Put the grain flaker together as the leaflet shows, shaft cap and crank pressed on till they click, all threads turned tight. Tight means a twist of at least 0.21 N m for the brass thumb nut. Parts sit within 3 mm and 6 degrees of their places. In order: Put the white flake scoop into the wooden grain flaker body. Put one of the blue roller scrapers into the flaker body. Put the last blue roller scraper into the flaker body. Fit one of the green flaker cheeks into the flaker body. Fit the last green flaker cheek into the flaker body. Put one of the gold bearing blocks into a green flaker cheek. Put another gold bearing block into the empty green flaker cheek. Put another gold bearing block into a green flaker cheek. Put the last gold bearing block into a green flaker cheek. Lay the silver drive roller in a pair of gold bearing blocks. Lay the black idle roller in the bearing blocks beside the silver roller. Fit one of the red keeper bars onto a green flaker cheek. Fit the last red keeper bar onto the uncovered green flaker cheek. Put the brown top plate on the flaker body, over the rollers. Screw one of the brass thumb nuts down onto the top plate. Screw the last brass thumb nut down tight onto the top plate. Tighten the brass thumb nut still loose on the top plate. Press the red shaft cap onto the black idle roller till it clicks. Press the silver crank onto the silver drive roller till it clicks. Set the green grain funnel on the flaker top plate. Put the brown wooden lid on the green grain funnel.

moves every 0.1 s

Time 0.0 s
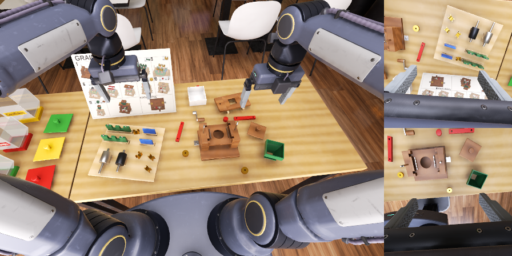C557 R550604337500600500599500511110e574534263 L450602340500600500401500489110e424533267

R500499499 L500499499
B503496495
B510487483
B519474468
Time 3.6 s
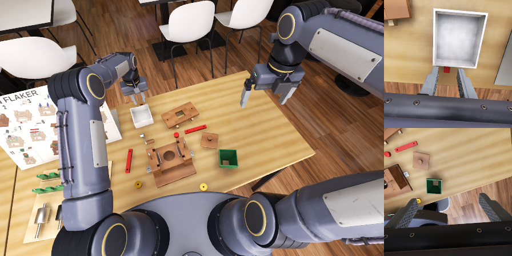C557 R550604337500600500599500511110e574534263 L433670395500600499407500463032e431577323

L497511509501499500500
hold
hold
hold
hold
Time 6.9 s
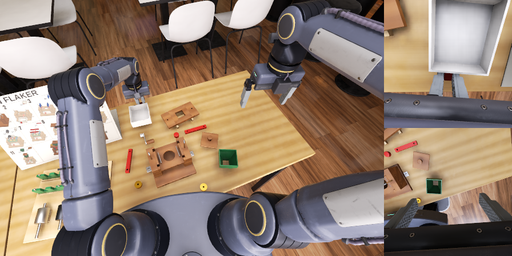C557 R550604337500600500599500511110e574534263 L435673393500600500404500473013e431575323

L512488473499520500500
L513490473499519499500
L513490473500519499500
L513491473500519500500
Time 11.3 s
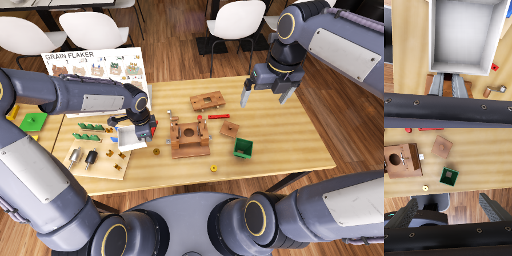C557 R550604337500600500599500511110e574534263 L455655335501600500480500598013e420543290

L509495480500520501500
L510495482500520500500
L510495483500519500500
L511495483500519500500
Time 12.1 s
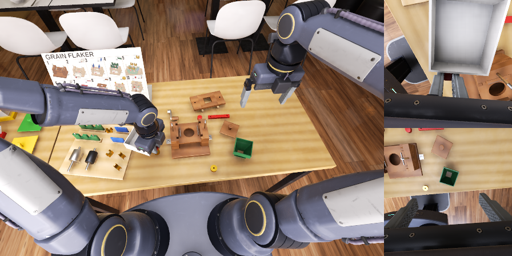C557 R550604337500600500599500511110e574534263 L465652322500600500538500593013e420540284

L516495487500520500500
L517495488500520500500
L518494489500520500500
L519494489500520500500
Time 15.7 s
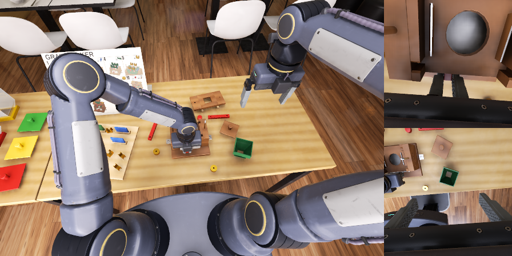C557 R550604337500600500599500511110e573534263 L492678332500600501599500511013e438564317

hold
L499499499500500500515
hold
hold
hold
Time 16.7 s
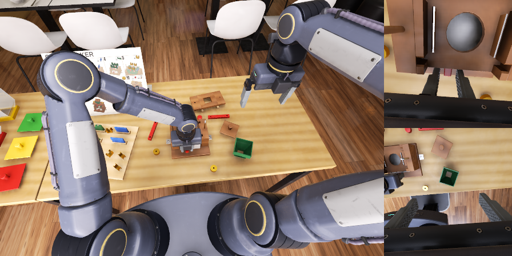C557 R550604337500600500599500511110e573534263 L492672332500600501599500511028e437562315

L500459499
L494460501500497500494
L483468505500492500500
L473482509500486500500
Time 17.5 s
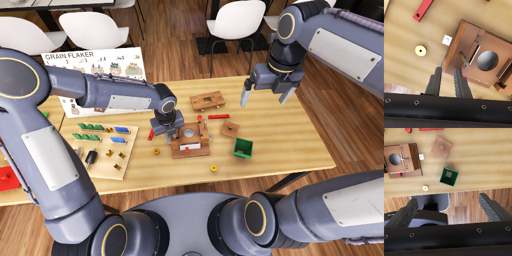C557 R550604337500600500599500511110e574534263 L474658339500600500590500543022e423552303

L465503511500482500500
L465503511500481500500
L466503512500481500500
L465503512500482500500
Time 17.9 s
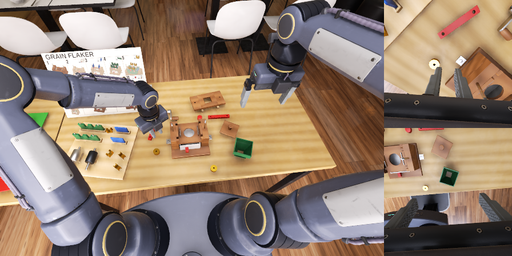C557 R550604337500600500599500511110e574534263 L459660344501600500575499566022e417552300

L466503512500482500500
L466503511500482500500
L466503511500482500500
L466503511500482501500
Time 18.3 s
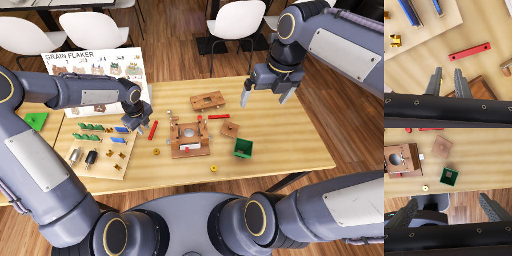C557 R550604337500600500599500511110e574534263 L445661349501600500555500583022e412553298

L466503511500482501500
L467503511500482500500
L466503511500482500500
L466503511500482500500
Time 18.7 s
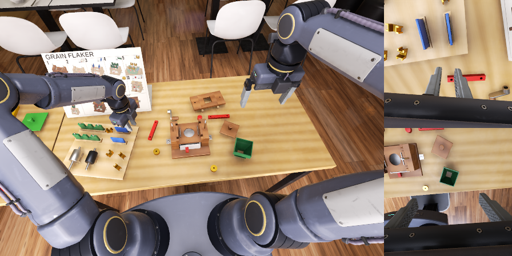C557 R550604337500600500599500511110e574534263 L431663354500600500531500595022e409554298

L466503511501482500500
L471507510501484500500
L479513507500488500500
L487514504500493500500
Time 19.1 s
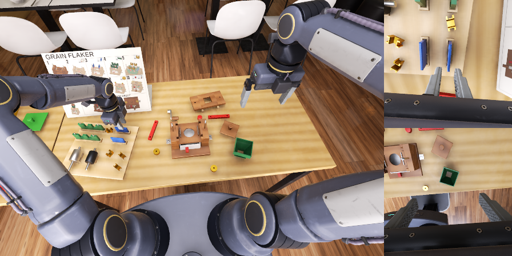C557 R550604337500600500599500511110e574534263 L420667358501600500511500599022e406558299

hold
hold
L501499499
hold
hold
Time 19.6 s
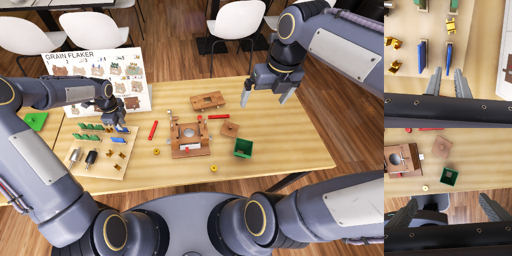C557 R550604337500600500599500511110e574534263 L419668358501600500510500600022e405559300

L501508499500500501500
L501517499
L501518499499501501500
L501511500
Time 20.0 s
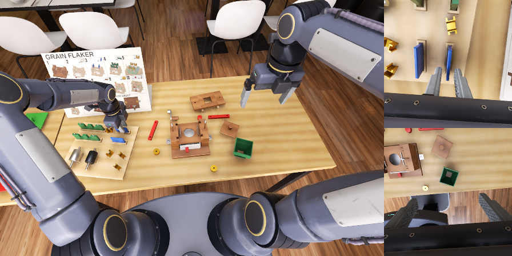C557 R550604337500600500599500511110e574534263 L419673358500600500510500600022e406561303

L501505499500500500500
hold
hold
L500500499500500500478
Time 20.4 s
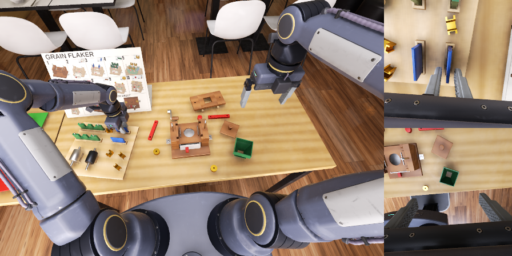C557 R550604337500600500599500511110e574534263 L419675358500600500510500599022e406562304

hold
hold
hold
hold
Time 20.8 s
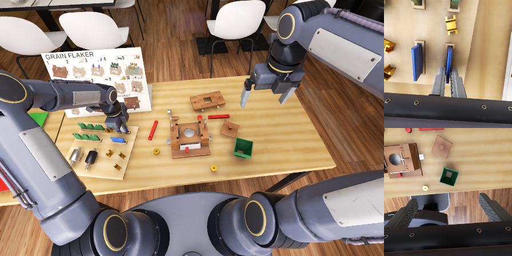C557 R550604337500600500599500511110e574534263 L419675358500600500510501599009e406562304

hold
hold
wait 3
L500491499
L501481499
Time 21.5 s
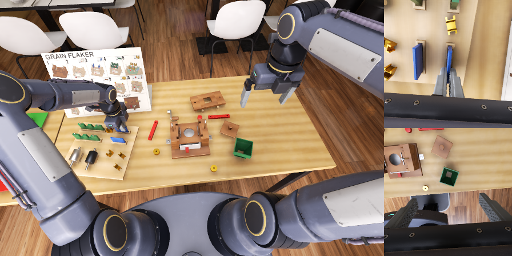C557 R550604337500600500599500511110e574534263 L419673358500600500510501599004e406562303

L506467500500503500500
L513458501500506500500
L525460502500511500500
L536472503500515500500
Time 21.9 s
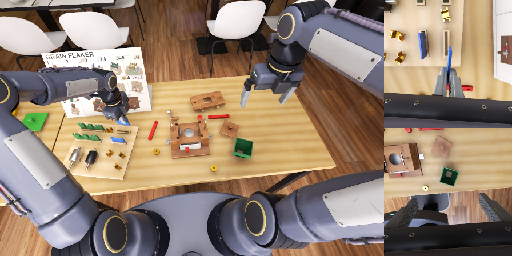C557 R550604337500600500599500511110e574534263 L427658359500600500522500598004e408555298

L543483504500519500500
L543491503500519500500
L543495503500519500500
L542496502500519500500
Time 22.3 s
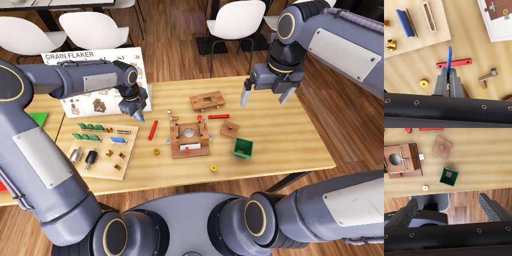C557 R550604337500600500599500511110e574534263 L445654361499600500548501588004e414554301

L544497500500520499500
L542496498500519499500e512506512
L543496496500519500500
L541496495501518500500
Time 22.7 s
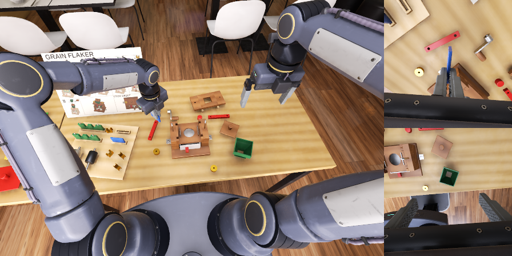C557 R550604337500600500599500511110e574534263 L463653360499600500570501571004e420556306

L542496493501519500500
L541496490500519500500
L542496488500519500500
L541496487500519499500
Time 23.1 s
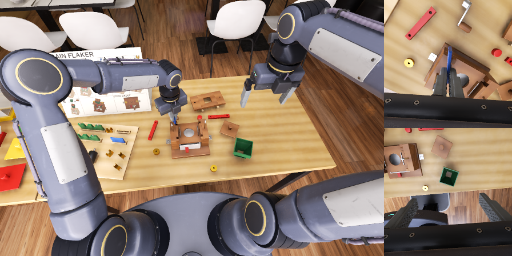C557 R550604337500600500599500511110e574534263 L480652356499600500587501549004e427557309

L541497485500519499500
L539496485500519500500
L540496484500519500500
L538497485500518500500
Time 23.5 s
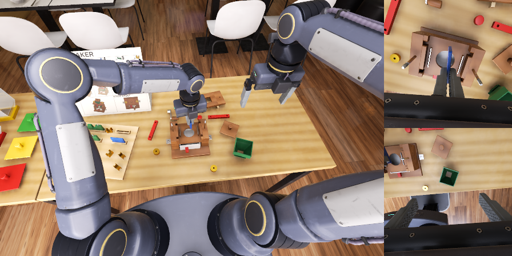C557 R550604337500600500599500511110e573534263 L495650351499600500596500526004e436558312

L530505487500514500500
L521511491500510500500
L510509495500505499500
hold
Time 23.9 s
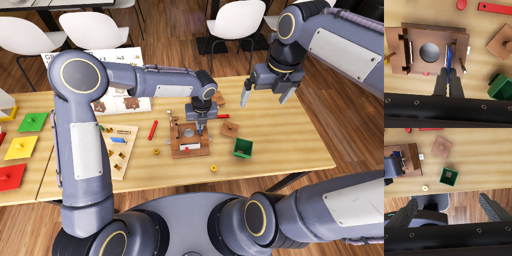C557 R550604337500600500599500511110e573534263 L505654347500600500599500511004e442561315

L499500499
L499500499500500500500
hold
L499502500
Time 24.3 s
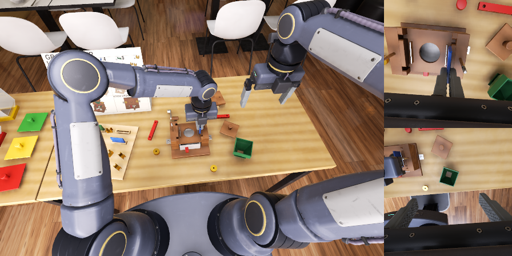C557 R550604337500600500599500511110e573534263 L505654347500600500599500511004e442561315

L499505500
L499507500
L499509499
L499510499
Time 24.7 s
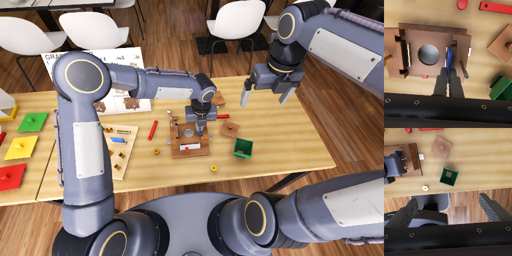C557 R550604337500600500599500511110e573534263 L505657348500600500599500511004e443562316

L499511499
L500509499501500499500
L500507499
hold
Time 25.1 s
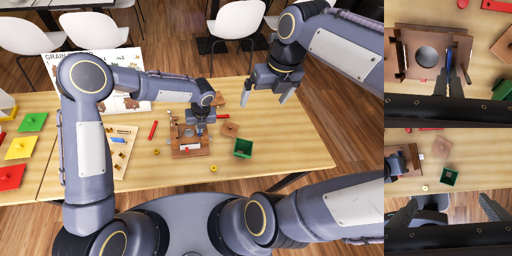C557 R550604337500600500599500511110e573534263 L505661348500600501599500511004e443564317

hold
hold
L499502499500500500511
hold
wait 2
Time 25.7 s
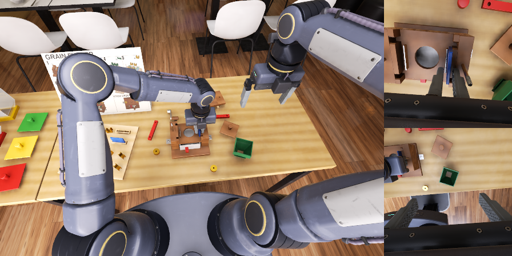C557 R550604337500600500599500511110e573534263 L505661348500600500599500511015e443564318

L500492499
L500480499
L500467499
L499459499
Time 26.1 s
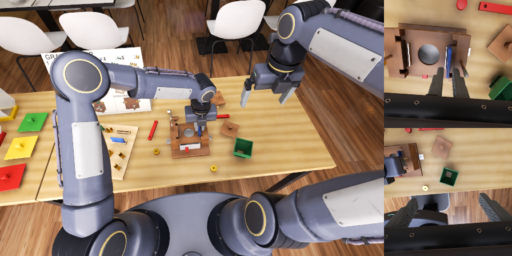C557 R550604337500600500599500511110e573534263 L505654348501600501599499511015e442561315

L495454499500498500507
L488453499500495500500
L477462499500490500500
L466482498499485500500
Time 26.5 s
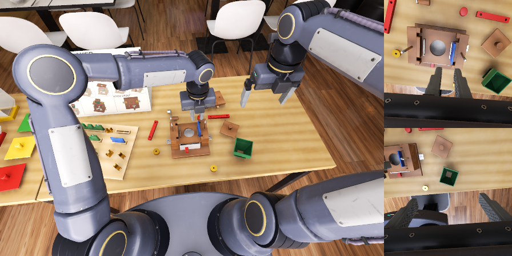C557 R550604337500600500599500511110e573534263 L500636348501600501598499518022e436553308

L458499497499482500500
L457510498500481500500
L458515498500481501500
L457517498500481501500
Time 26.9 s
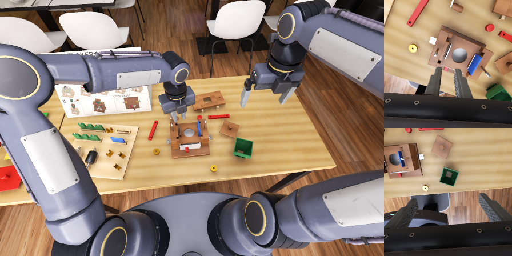C557 R550604337500600500599500511110e574534263 L483639347500600500590500544022e427549301

L457516497500481500500
L457515497500482500500
L456516498500481500500
L458516498500481500500
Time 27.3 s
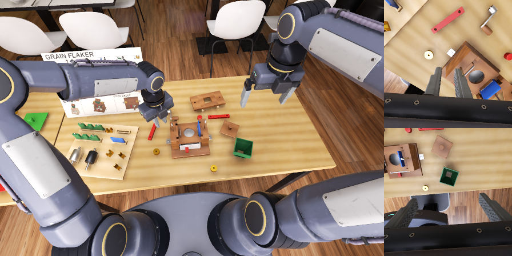C557 R550604337500600500599500511110e574534263 L467645346500600500577500564022e419548296

L458516498500481500500
L457516498500481500500
L457516498500481500500
L457515497500481501500
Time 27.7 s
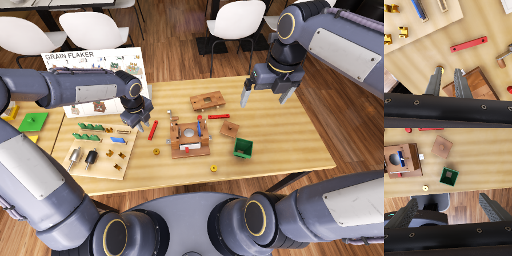C557 R550604337500600500599500511110e574534263 L447653346500600500553500585022e413548292

L458515497500481501500
L458516498500481500500
L457516498500481500500
L457516498500481500500
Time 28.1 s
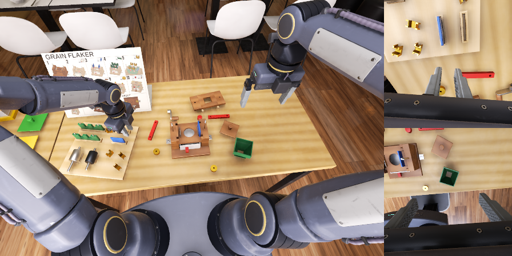C557 R550604337500600500599500511110e574534263 L429660345500600500527500596022e408549290

L465517498500484500500e486509501
L476521498500489501500
L487518498500494501500
L495508499
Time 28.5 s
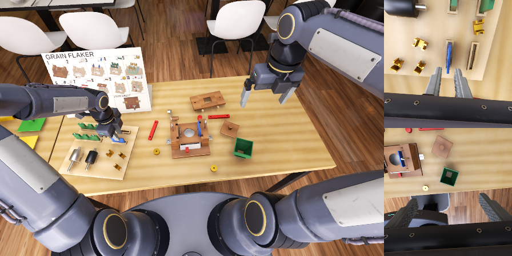C557 R550604337500600500599500511110e574534263 L418668345500600500510500599022e404553292

hold
hold
hold
L501508500
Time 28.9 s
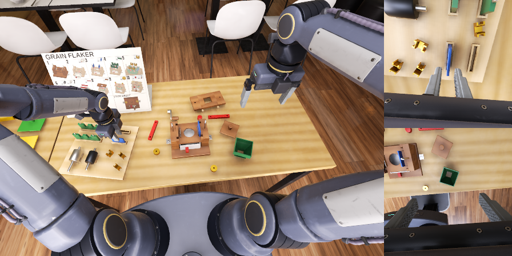C557 R550604337500600500599500511110e574534263 L418668345499600500510500600022e404553292

L502516500501501499500
L502517500
L501513499
L500506499
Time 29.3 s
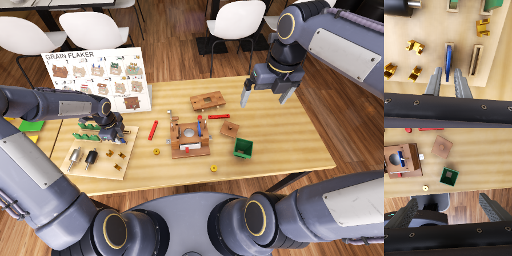C557 R550604337500600500599500511110e574534263 L418675345500600500511500599022e403557296

hold
hold
L500499499500500500478
hold
hold
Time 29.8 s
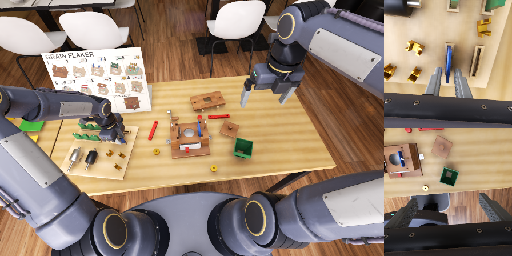C557 R550604337500600500599500511110e574534263 L418675345500600500511500599017e403557296

hold
hold
hold
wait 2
L500492499
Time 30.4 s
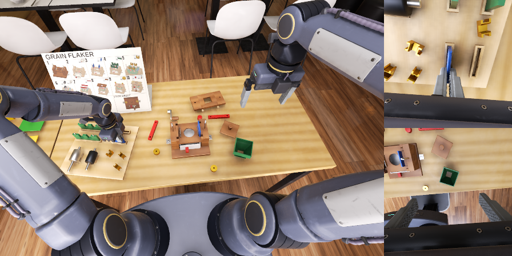C557 R550604337500600500599500511110e574534263 L418675345500600500511500599004e403557296

L502484499500501500500
L512478499500506500500
L522478500500513500500
L529478500500517500500
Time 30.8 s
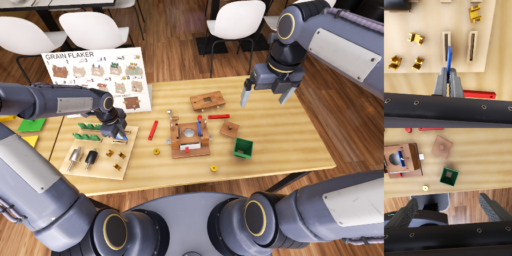C557 R550604337500600500599500511110e574534263 L423668345500600500520500598004e405553293

L531479500500518500500
L531480499500518500500
L532480499500519500500
L532479499500519500500
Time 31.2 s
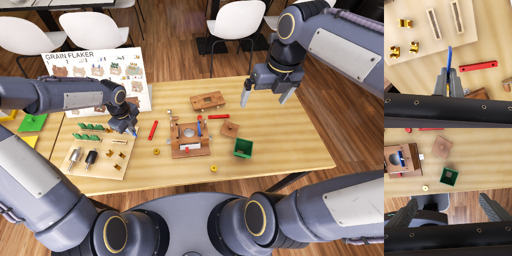C557 R550604337500600500599500511110e574534263 L437658345500600500548500588004e408550291

L531479499500519500500
L531480499500519500500
L531480499500519499500
L531480500500518499500
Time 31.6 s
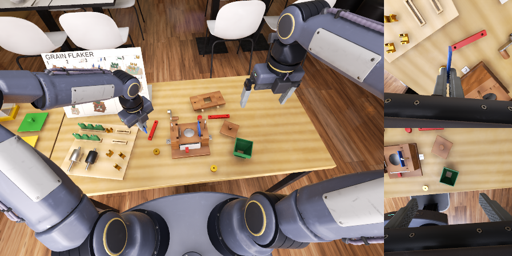C557 R550604337500600500599500511110e574534263 L450650345501600500570499571004e412548291

L531480500500518500500
L532480499500519500500
L531480499500518500500
L530480500500518500500
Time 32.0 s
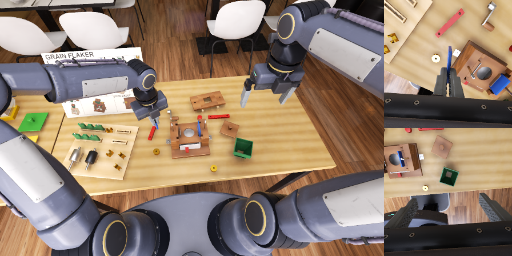C557 R550604337500600500599500511110e574534263 L464641345500600500587500550004e415547293

L530481500500518499500
L531482499500519499500
L531485499500518500500
L530496499501518500500
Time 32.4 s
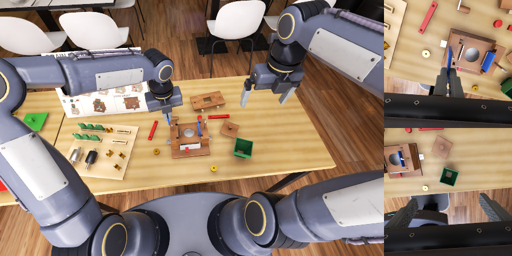C557 R550604337500600500599500511110e574534263 L475635345501600500596500528004e420548297

L528510499501517499500
L519529500500512499500
L509541499500505500500
L503540499
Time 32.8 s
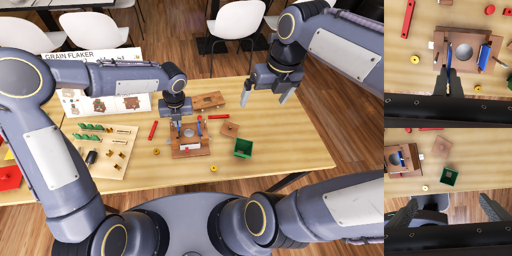C557 R550604337500600500599500511110e573534263 L483645345501600499599499511004e425553305

L500530498
L499516499
L499505499500501500500
hold
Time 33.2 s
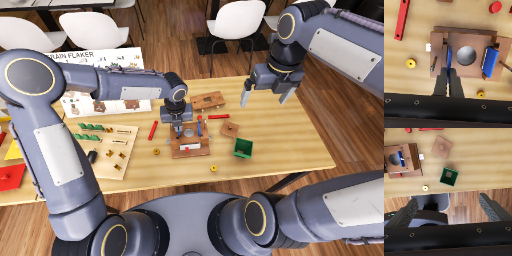C557 R550604337500600500599500511110e574534263 L484654345501600500600499510004e426556308

hold
L499502499500499499500
L499505499500498499500
L499508499
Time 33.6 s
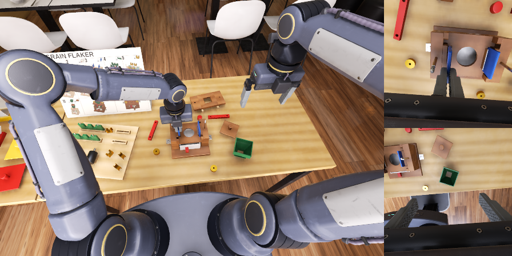C557 R550604337500600500599500511110e574534263 L484655345502600500599498511004e426557309

L499509499
L499510499
L499511499
L500509499
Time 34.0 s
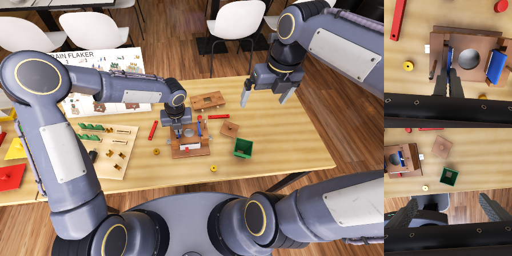C557 R550604337500600500599500511110e574534263 L483660345501600499599499511004e426558310

L500506499
L500503499
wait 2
L500501499500500500511
hold
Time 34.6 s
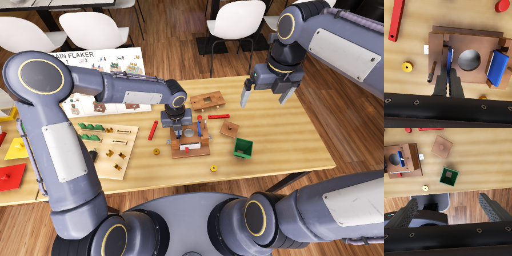C557 R550604337500600500599500511110e574534263 L483661345501600500599499511004e427559311

hold
hold
hold
hold
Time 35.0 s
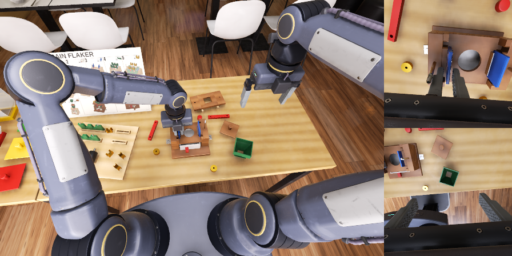C557 R550604337500600500599500511110e574534263 L484661345501600499599499511015e427559311

L499492499
L499481499
L499469499
L500460499
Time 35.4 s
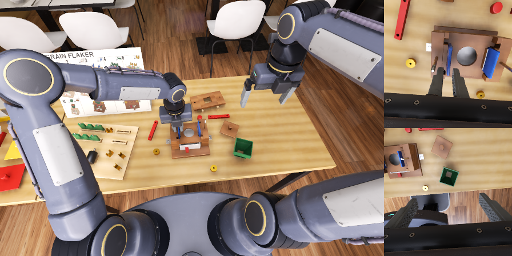C557 R550604337500600500599500511110e574534263 L483654345502600500599498511015e426556308

L496455500500499500509
L489451501500496500500
L476463503500491500500
L462481505500486500500
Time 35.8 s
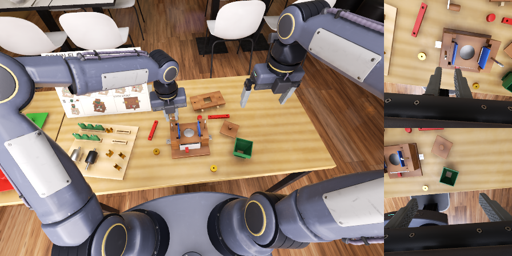C557 R550604337500600500599500511110e573534263 L479636346502600500598498517022e421549299

L451500507499482501500
L448511507499481501500
L448516508500480500500
L450517507500481500500
